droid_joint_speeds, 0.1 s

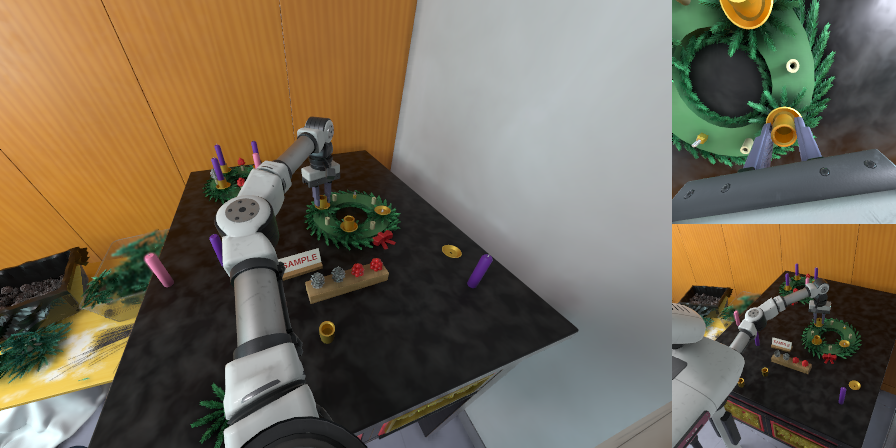R joints -9 101 87 49 83 100 123, 883 -187 61, 0 0 -100, -28 96 0, 30. Torso joints 667. Base. Head -18 38. Camera 252 -27 471, 75 -25 -62, -31 -95 0

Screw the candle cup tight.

[0.00, -0.01, -0.02, 0.00, 0.02, 0.01, 1.09, 0.64, 0.000, 0.000, 0.000, 0.00, 0.00, 0.00]
